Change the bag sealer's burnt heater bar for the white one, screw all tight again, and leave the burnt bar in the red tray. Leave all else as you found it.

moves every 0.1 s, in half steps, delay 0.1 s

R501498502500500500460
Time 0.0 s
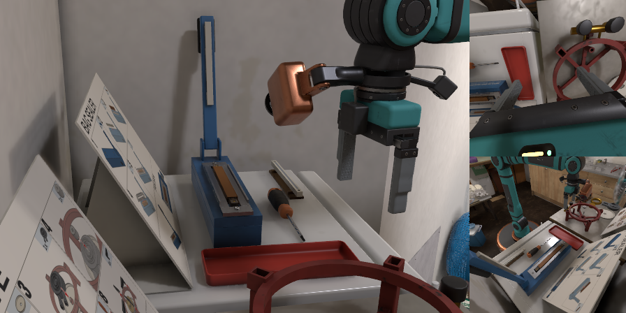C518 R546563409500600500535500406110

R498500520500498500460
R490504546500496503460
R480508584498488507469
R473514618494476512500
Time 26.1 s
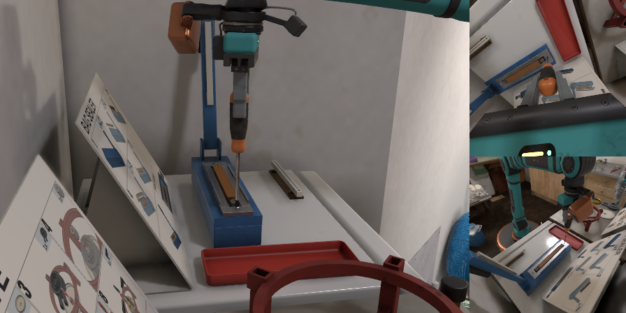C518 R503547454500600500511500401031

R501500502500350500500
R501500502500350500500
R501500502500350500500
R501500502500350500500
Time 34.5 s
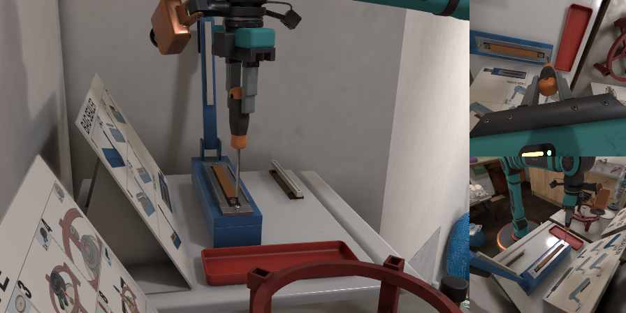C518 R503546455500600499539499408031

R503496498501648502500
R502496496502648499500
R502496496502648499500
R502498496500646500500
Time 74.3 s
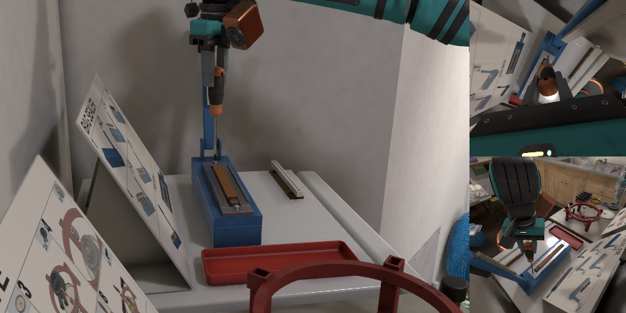C518 R490546514500600503571498570031

R504496502498644507500
R506496501499646506500
R506496501499646506500
R507496499499646506500
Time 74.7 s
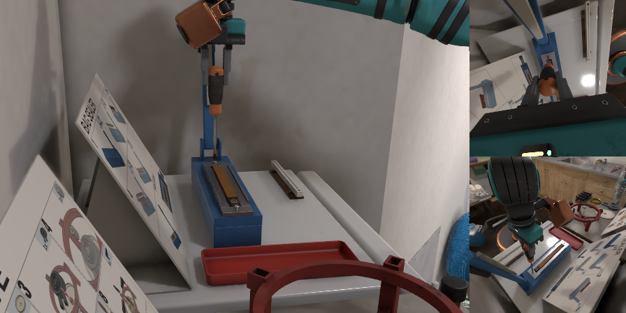C518 R490546514500600503600500497031

R506496498499648506500
R506496498498648507500
R506496498499648506500
R506498498499646506500
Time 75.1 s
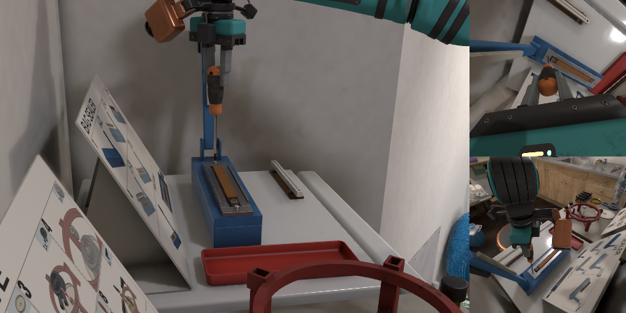C518 R491546514500600503566502425031

R505496496499646506500
R505496496499646506500
R503496495499648506500
R505498496501636504500
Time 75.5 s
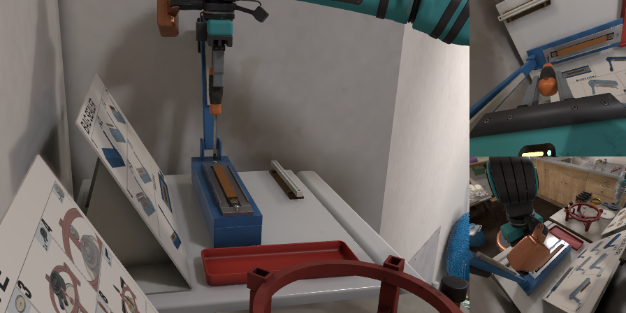C518 R491546514499600503491502400031

R503506495500600503500
R503510498501560502500
hold
hold
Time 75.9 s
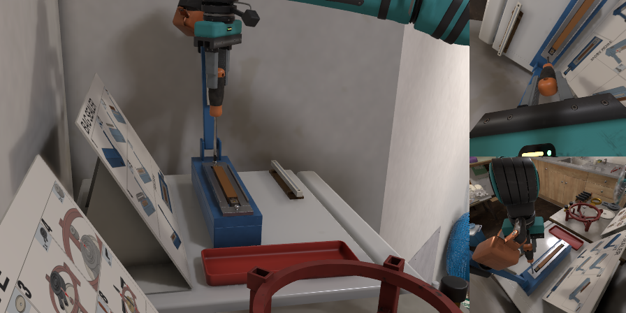C518 R491547514499600503449502414031

R503500498
hold
hold
R503500500500456497500
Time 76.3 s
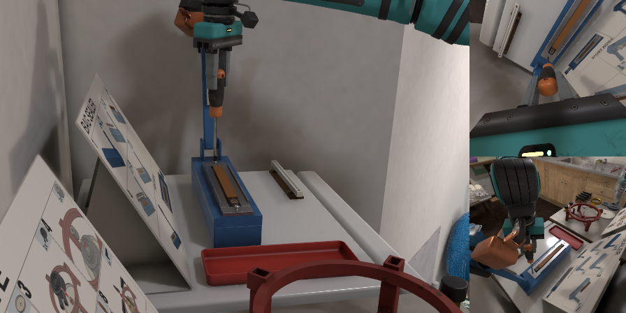C518 R491547514499600504448503415031

R503500500499410496500
R502500503501370494500
R502500503501356494500
R501500502501352494500
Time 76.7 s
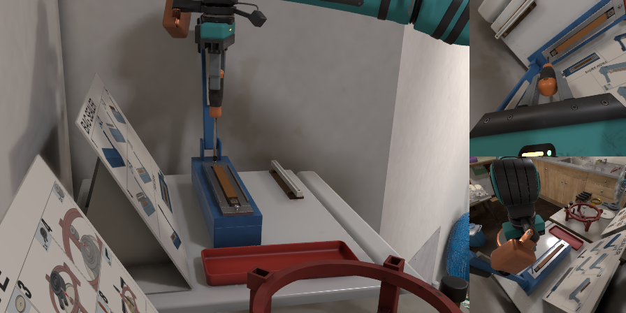C518 R491547514499600504501504400031

R501500502501352494500
R500500500501352494500
R500500500501350494500
R500500500501350494500
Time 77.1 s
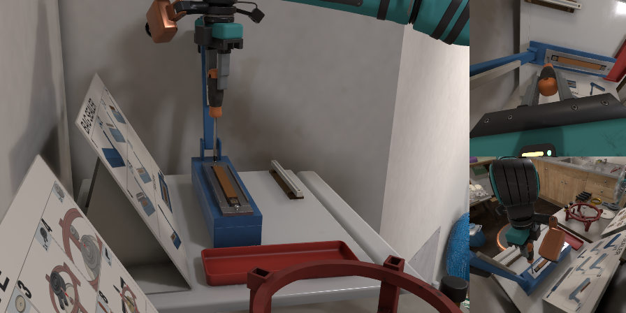C518 R491547514499600504573503432031

R499500498501350494500
R499500498501352494500
R499500498501352494500
R500500497501352494500
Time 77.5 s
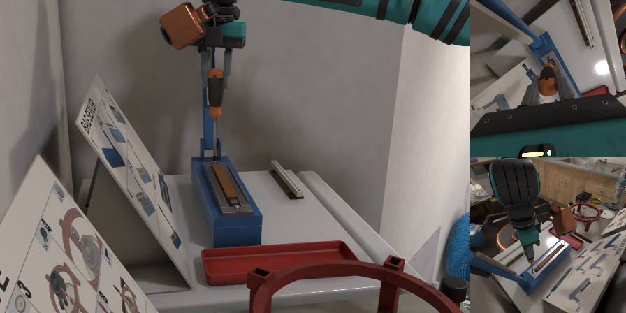C518 R490547514499600504600501507031

R500500497501350494500
R501500494501352494500
R501496494501376494500
R502488496500414497500
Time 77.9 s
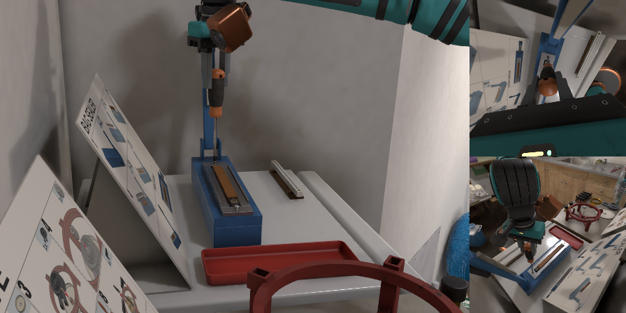C518 R490547514499600504565498576031

R502486499499482498500
R504486499498552501500
R504490502498608504500
R504494502499636506500
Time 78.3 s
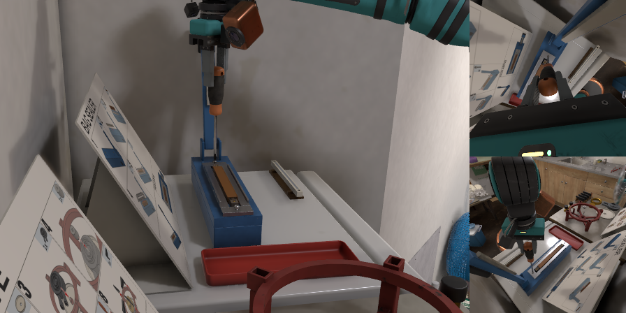C518 R490546514500600503571498570031

R504496502499644506500
R506496501499646506500
R506496501499646506500
R507496499499646506500
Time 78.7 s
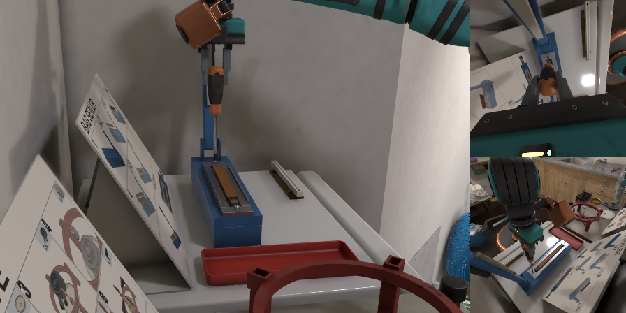C518 R490546514500600503600500497031

R507496499499646506500
R506496498499646506500
R506496498499648506500
R505496496501648507500
